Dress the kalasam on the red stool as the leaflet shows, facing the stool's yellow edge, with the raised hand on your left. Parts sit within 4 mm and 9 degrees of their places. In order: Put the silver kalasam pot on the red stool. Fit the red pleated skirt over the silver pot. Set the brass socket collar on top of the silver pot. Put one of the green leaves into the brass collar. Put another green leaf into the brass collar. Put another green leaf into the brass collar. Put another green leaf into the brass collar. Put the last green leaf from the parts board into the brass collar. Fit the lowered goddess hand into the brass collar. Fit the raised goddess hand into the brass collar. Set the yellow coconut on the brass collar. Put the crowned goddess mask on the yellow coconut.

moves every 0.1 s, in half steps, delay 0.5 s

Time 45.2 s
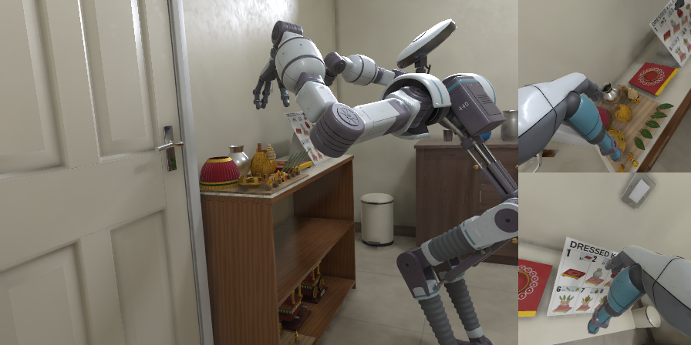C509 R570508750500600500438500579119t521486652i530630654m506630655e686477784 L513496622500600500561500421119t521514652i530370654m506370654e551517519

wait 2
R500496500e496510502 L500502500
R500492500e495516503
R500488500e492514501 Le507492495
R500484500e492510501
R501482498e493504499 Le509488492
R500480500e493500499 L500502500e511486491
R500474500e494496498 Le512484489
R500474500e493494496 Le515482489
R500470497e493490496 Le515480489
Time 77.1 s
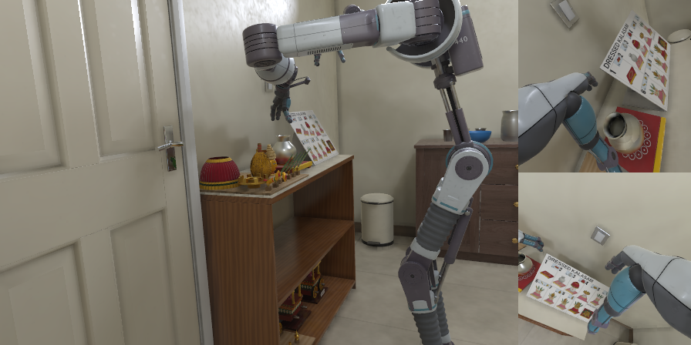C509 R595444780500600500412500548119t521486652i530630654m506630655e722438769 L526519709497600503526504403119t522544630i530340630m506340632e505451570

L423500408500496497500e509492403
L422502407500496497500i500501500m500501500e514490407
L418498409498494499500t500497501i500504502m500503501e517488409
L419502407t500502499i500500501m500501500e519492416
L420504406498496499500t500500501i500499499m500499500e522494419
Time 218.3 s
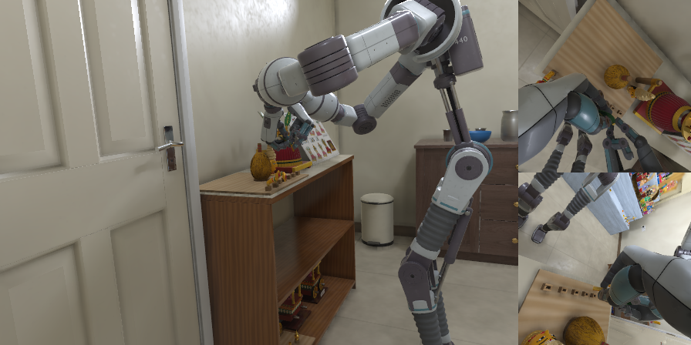C509 R531536642453585476562513423000t522546653i524570655m509556579e623521732 L523532630554546570549415518000t521453653i533434654m509435655e541478487

Rt500499500i500500499
Ri500501500
Rt500495500i499505500m500500501
Rt501491499i499509499m500501504
Rt500491499i498510499m500499505
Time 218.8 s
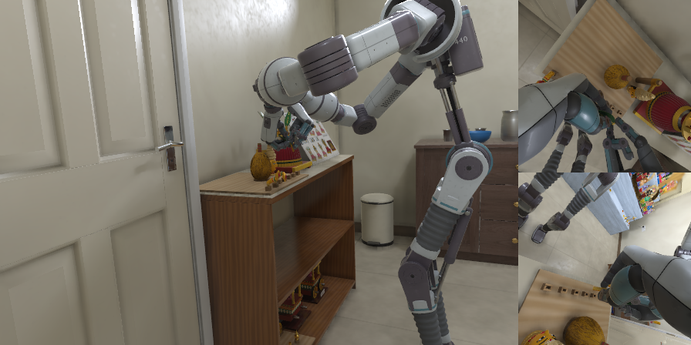C509 R531536642453585476562513423000t521544654i524572656m509556579e623521732 L523532630554546570549415518000t521453653i533434654m509436655e541478487

Rt500494500i499506500m500499509
Rm500500506
Rm500502505 Lt500494499
R502496501m500500503
R506488502m500500502
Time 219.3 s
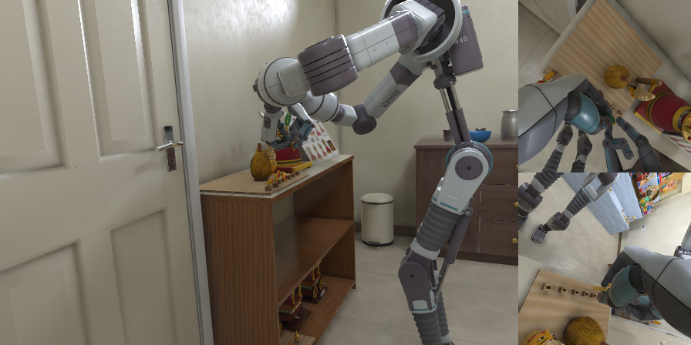C509 R531536642453585476562513423007t521539653i524576655m509556580e623521732 L523532630554546570549415518000t522453653i533434654m509436655e541478487

R513478506m500500502
R522466508500502497500m500500502
R533466504501512496500
R542478494501528493500m500499501
R551498480500546487500
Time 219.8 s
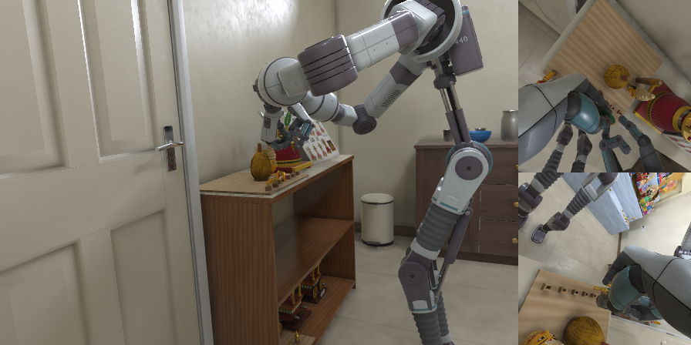C509 R531535642453585476562513423016t521533653i523583655m509556590e623521732 L523532630554546570549415518000t521453653i533433654m509436655e541478487

R557514467500562484500e547540488
R561526460500570482500e550552475
R563530457498574480500e551556465
R562528458497574482500e548556457
R557526461494572482500
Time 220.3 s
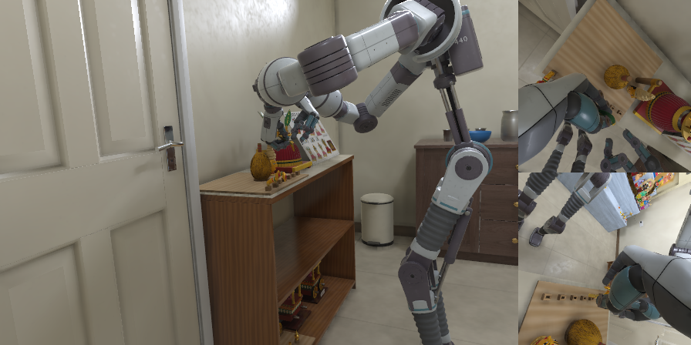C509 R538528643453586481554511417015t521533653i523583655m509555592e626520735 L522532630554546570549415518000t521453653i533433654m509436655e541478487

R547524469493560486500 Lt499495498i500503499
R534516479495542490500
R520510488497522495500
R507504495498508499500
hold
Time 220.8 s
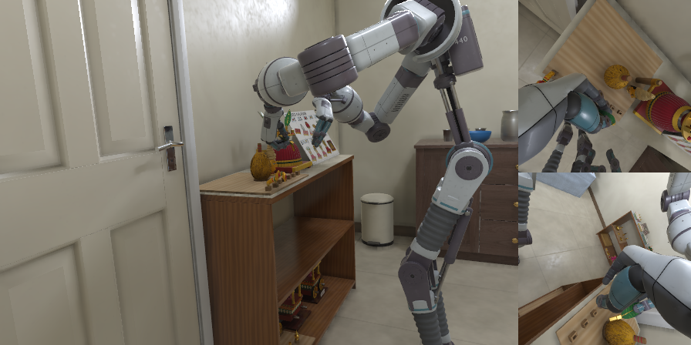C509 R555535634465593508495507400015t521533653i523582655m509554593e639532728 L522532630554546570549415518000t521453653i533433654m509436655e541478487

hold
hold
R505510504498512499500
R507522511495528496500
R512540520491548492500
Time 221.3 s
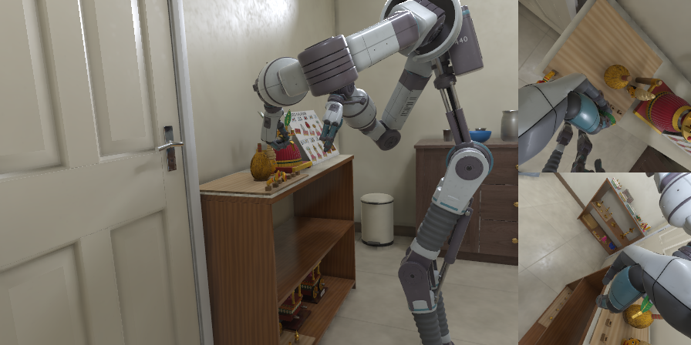C509 R563539629477596514462505407015t521533653i523582655m509555593e646541720 L523532630554546570549415518000t521453653i534434654m509436655e541478487

R518554528485566490500
R521564534484576491500e622544446
R521566537482580493500e630540434 L500496503499498502500
R524568536481582497500e633534427 L500486513495496503500
R526570538482582500500 L496474526490496505500
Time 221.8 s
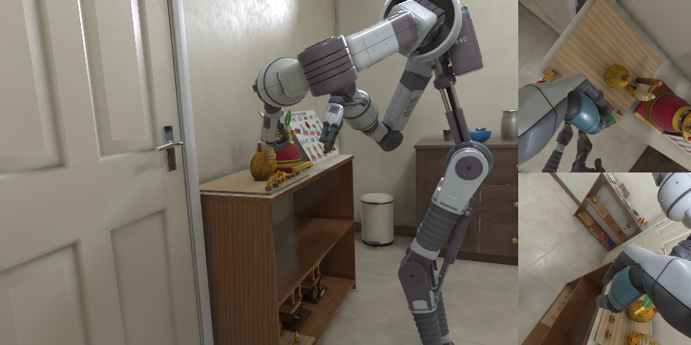C509 R564541631480597515454504411015t521533653i523582655m509555593e650542719 L522532630554546570549415518000t521453653i534434654m509436655e541478487

R526570541482582503500 L496462539486496507500
R526568541482584506500 L494450550482494508500
R528570537484584510500 L494448556481492507500e444510581
R530570536487580512500 L494446556481492510500
R530576539490570512500e599482384 L494446553481492510500
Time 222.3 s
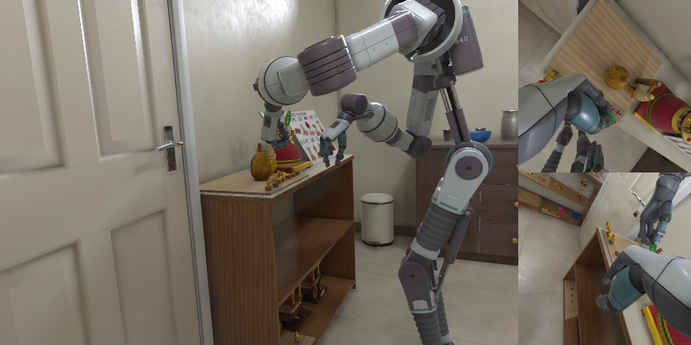C509 R570560640497600504405498467015t521533653i523582655m509555593e687554700 L522530632552549570550416521000t521453653i534434654m509436655e539479490

R532582543492558509500e581476411 L494448556481492510500
R537590552495536506500e569474462 L495450559479492509500
R542594562499516504500e562472511 L495454561479494509500
R547586580e558468547 L493462567479494509500
R551570594502502501500e554462567 L491470572479492509500e458464614
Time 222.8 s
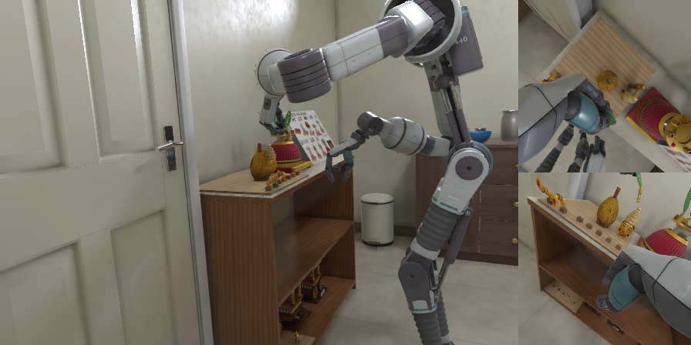C509 R577578650489599491409493541015t521533653i523582655m509554593e718554670 L520517645543563564555425537000t521453653i534434654m509436655e525481510

R556560601 L493484573481492507500e460440608
R556556603 L492490574481494507500e464422601
R555556605 L492494574485494505500e472420594
R555554605500500500500 L490492573488496505500e483438588
R555552602 L490498567e492472577
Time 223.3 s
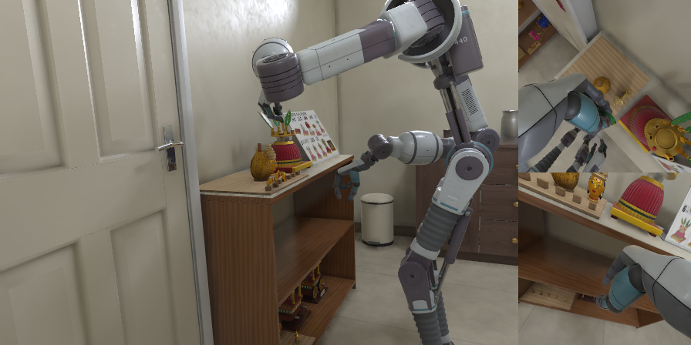C509 R586599664483598491421492561015t521533653i523582655m509554593e731548670 L518506658534576555557436552000t521453653i534434654m509436655e515479533

R550548595 L489504562e498494564
R538536572 L490510549
R524520546 L493508536502498501500
R513510522 L496510523
L497508516
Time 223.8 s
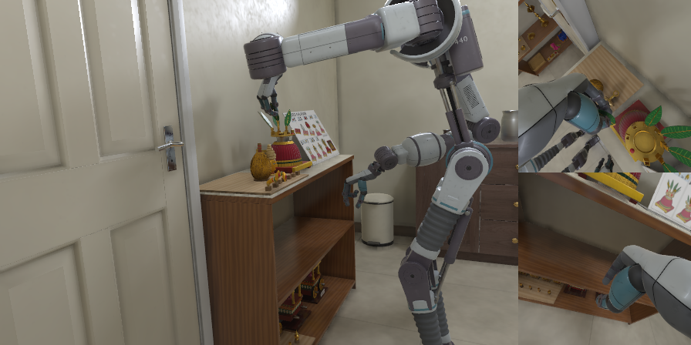C509 R600614692483598491421492561015t521533653i523582655m509554593e743535690 L515504677526586544557449564000t521453653i534434654m509436655e507461560

hold
R498500499
hold
hold
hold
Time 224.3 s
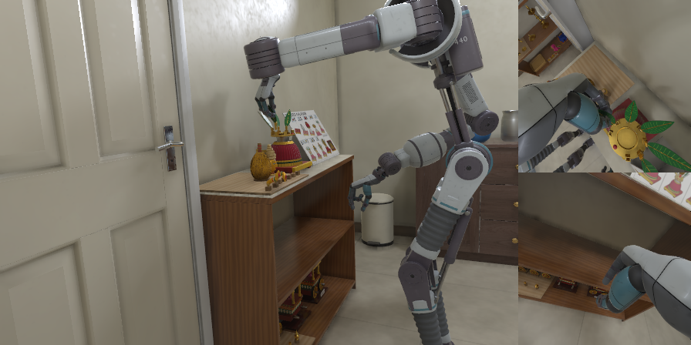C509 R609623709483598491421492561015t521533653i523582655m509554593e747529700 L512506690526586543557450565000t521453653i534434654m509436655e507461572

L502502501
L503506503
L506508502500502500500
L506508502
L504510501
L502510501
L500510500
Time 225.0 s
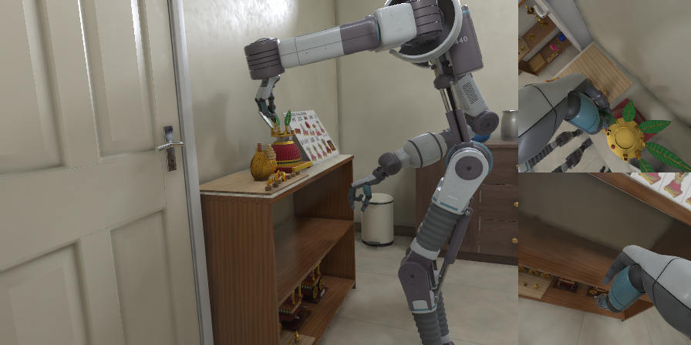C509 R609623709483598491421492561015t521533653i523582655m509554593e747529699 L512507691525586544557450565000t521453653i534434654m509436655e507461573

L500510500
L500512500
L500512500
L500512500
L500510500
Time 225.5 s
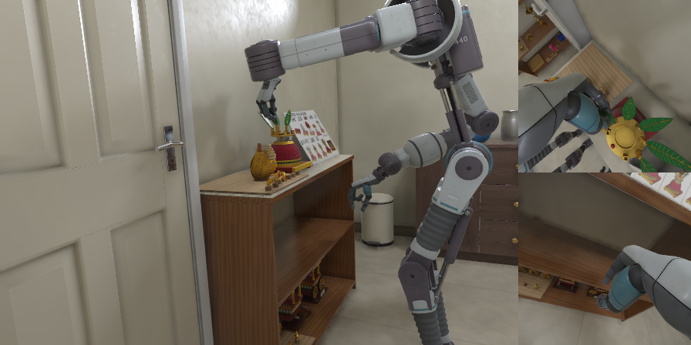C509 R609623709483598491421492561015t521533653i523582655m509554593e747529699 L513509691526586544558450565000t521453653i534434654m509436655e507463574

hold
L500500500
hold
hold
hold
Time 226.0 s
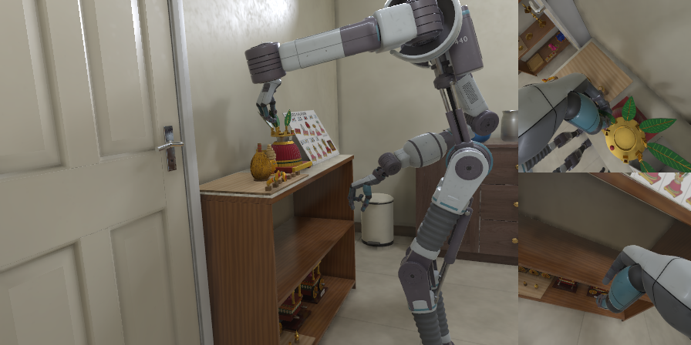C509 R609623709483598491421492561015t521533653i523582655m509554593e747529699 L513512691526586544558450565000t521453653i534434654m509436655e507464573

hold
hold
Lt500496499i500502500m500502499
Lt500499500i500501500m500501500
Lt500501500i500499500m500499500
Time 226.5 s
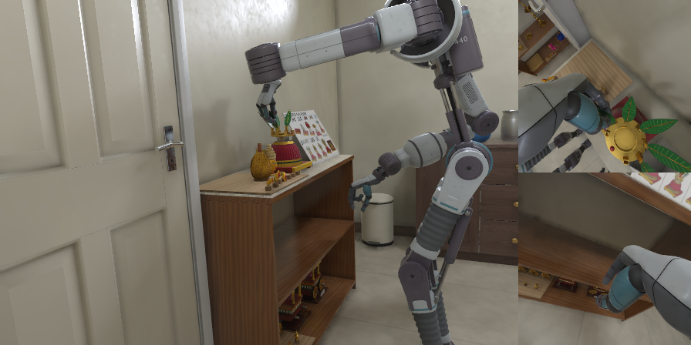C509 R609623709483598491421492561015t521533653i523582655m509554593e747529699 L513512691526586544558450565000t521453653i534434654m509436655e507464573

hold
Lt500501500i500498500m500499500
L500500500m500499500
Lt500504500i500496500m500496500
Lt500507500i500493500m500491500
Lt500505500m500491500
Lt500502500
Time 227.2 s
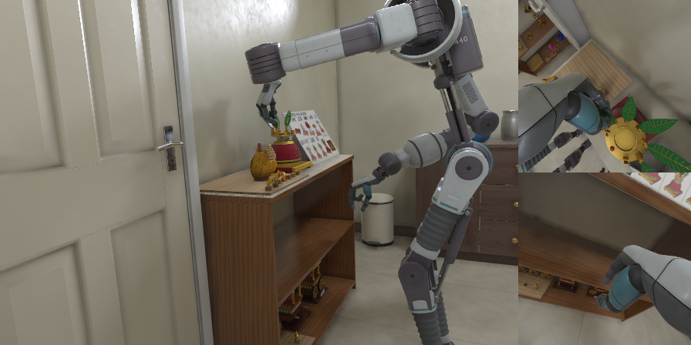C509 R609623709483598491421492561015t521533653i523582655m509554593e747529699 L513512691526586544558450565001t521455653i534432654m509435655e507464573

Li500498500
hold
Lt500501500i500498500m500498500
L498496496t500504500i500495500m500495500
L495490490t500506500i500494500m500493500
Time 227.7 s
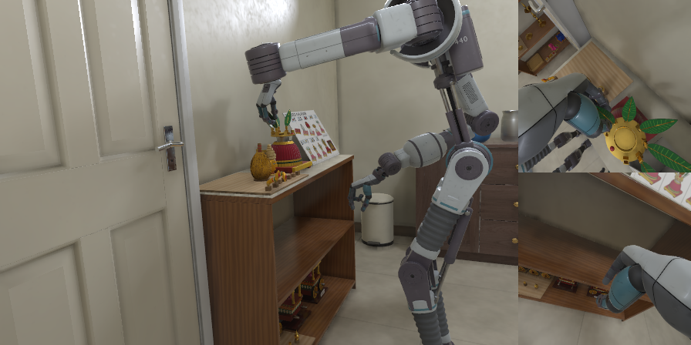C509 R609623709483598491421491561015t521533653i523582655m509554593e747529699 L513512691526586544558450565014t521461653i534426654m509426655e507464573

L489476482
L484462476
L480446468
L479436463e491444464
L482434469e490428468
L488438477e494442476
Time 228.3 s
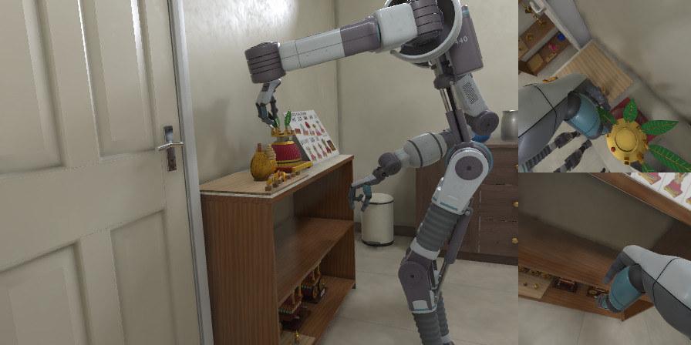C509 R609623709483598491421491561015t521533653i523582655m509554593e747529699 L513511690526586544558450565025t521465653i534419654m509419655e507464573

L496458486e498462487
L497472495e498468493
L498488499
L500498500
hold
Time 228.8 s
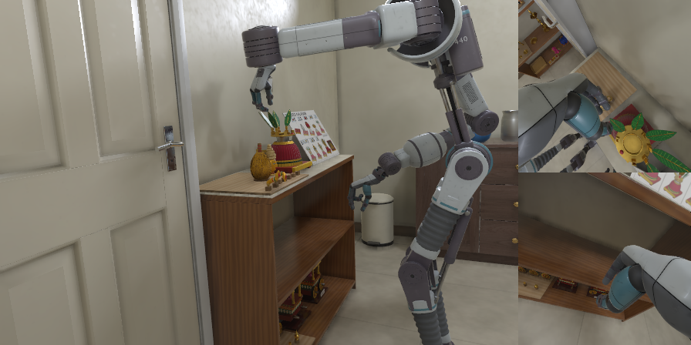C509 R609622709483598491421491561015t521533653i523582655m509554593e747529699 L508495682525586544558450565028t521466653i534418654m509417655e505453565

hold
Li500499500
Lt500506501i499491502m500506496
Lt500521503i497476504m498521480
Lt500536501i493463501m498525461
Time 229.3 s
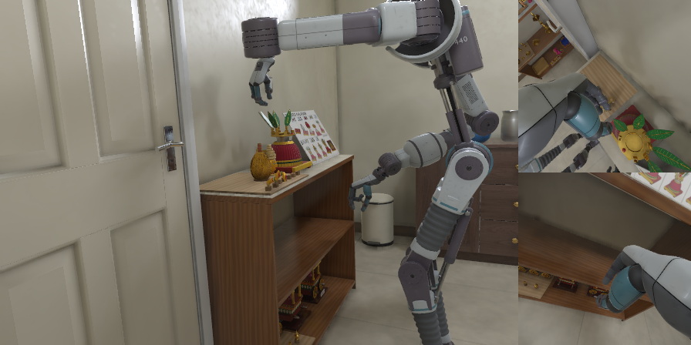C509 R609623709483598491421491561015t521533653i523582655m509554593e747529699 L507490680526586544557450565028t521466653i534418654m509417655e505446563

Lt501538498i490465496m500519450
Lt501528496i491477495m501507461
Lm501501481
Lm501501493
Lm500500497
Lm500500498
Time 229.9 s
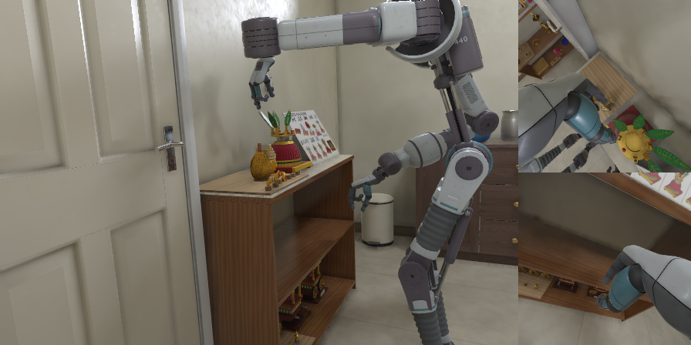C509 R609623709483598491421492561015t521533653i523582655m509554593e747529699 L507490680526586544557450565067t521500655i527380656m507444614e505446563

hold
hold
L502508488500504500500t500495502i500505502
L502516476499512502500t500491501i500512502
L504526461499530502500t499488501i499514502
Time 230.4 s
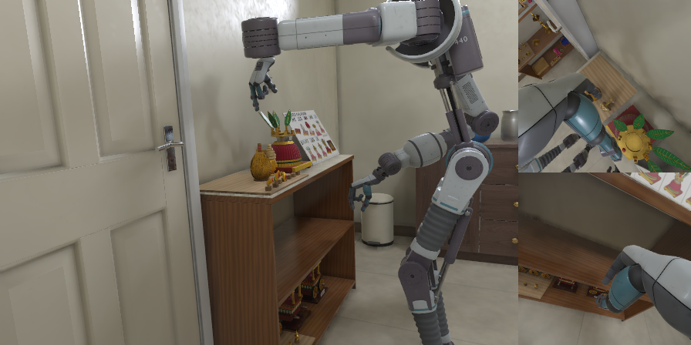C509 R609623709483598491421492561015t521533653i523582655m509554593e747529699 L507490680526586544557450565085t522514652i522371652m508445593e505446563

L503530453499550502500t499489500i499513500
L503534450499566502500t500491501i500511500e506508437
L504532456499576502500t500496499i500511500e508506441
L504532459497578503500t500498498i500511500e509508447
L507532458497578503500t500495499i500510500e509510450
L507532458499580502500t500492500i500505500e509510452
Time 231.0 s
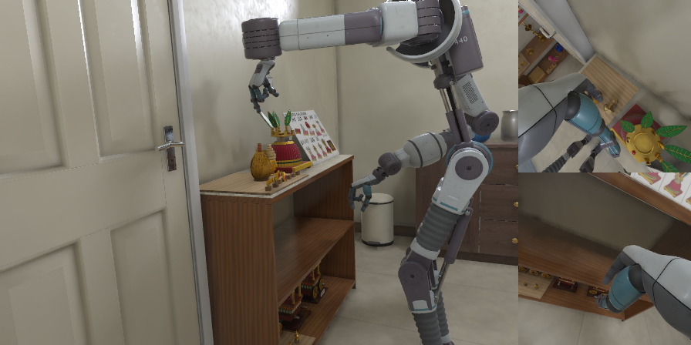C509 R609623709483598491421492561015t521533653i523582655m509554593e747529699 L508495674532587538568451555069t521505653i521384655m508445593e505448558

L508530457499580502500t500490500i500505500e511510454
L508530457500580503500t500489500e511510457
L511532457500580503500t500489500e511510459
L511534457500578503500t500499500i500504500m500500499e511512462
L512530458500578503500t500501500i500501500m501500500e513510464
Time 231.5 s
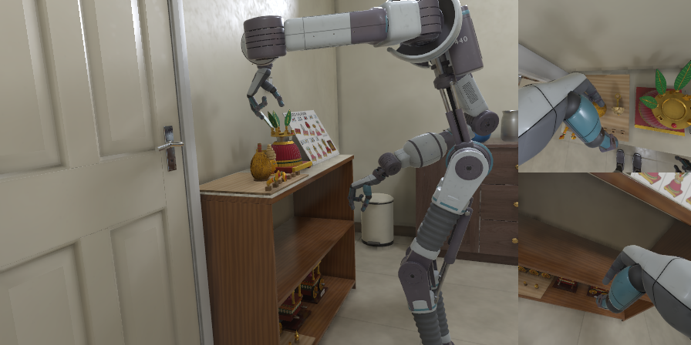C509 R609623709483598491421492561015t521533653i523582655m509554593e747529699 L510504661547588507588453499051t521494653i521401655m508445593e507451543

L514532456500580503500t500499500e513510464
L513532454500580503500t500498500i500501500m500500501e513510464
L515534452500580503500t500495500i500505500m500500498e513512464
L515532452503582503500t500498500i500499500m499500500e514510465
L516532451502582501500t500498500i500498500e514510465
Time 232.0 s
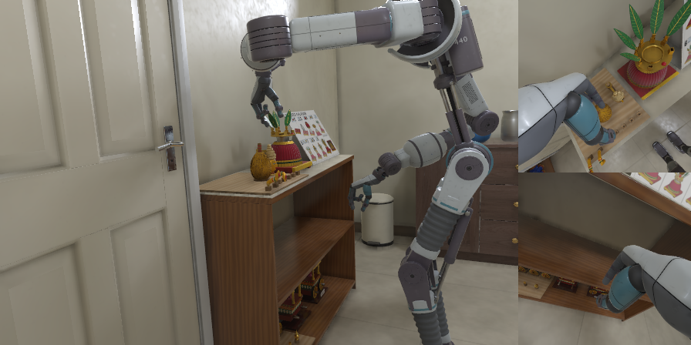C509 R609623709483598491421491561015t521533653i523582655m509554593e747529699 L513512648537589474566455439037t521483653i521405655m508446592e510453531

L514534449502580501500e514510468
L513532451503580500500e514508468
L513532448501580498500e515506470
L513532448500580500500e515506470
L513530448502578501500e515506470
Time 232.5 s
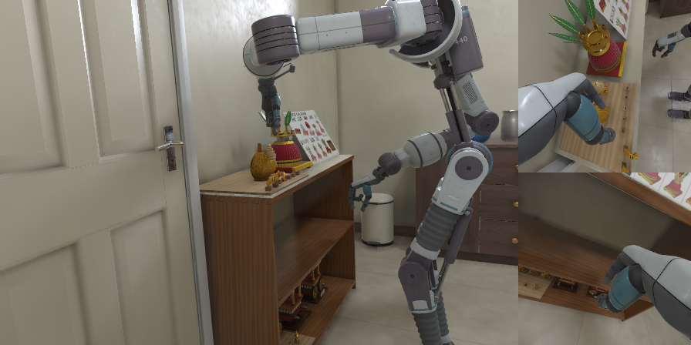C509 R609623709483598491421491561015t521533653i523582655m509554593e747529699 L516521635507590458507457410033t521480653i522407655m508446592e514456522

L511532447501578498500e515506470
L513534445500580497500e515504470
L511530447501580498500
L510532445501580498500
L507532446500580497500
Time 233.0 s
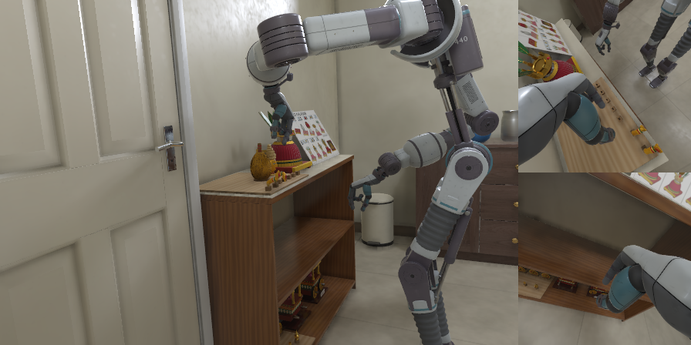C509 R609623709483598491421491561015t521533653i523582655m509554593e747529699 L518529621476591467444459428034t521480653i522405655m508446593e518458513

L507532446498578499500
L507530448498576499500e515494476
L505528451498570499500
L501520464498552499500
L501514477498534499500
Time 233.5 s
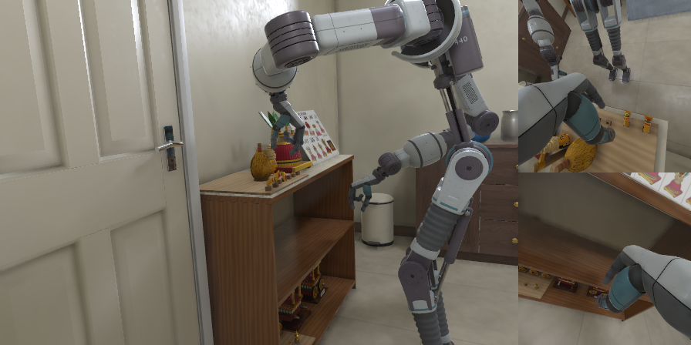C509 R609623709483598491421492561015t521533653i523582655m509554593e747529699 L521538608462592493409461485034t521480653i522405655m508446593e523459504

L501506490
L500502497500504500500
hold
hold
L497508503
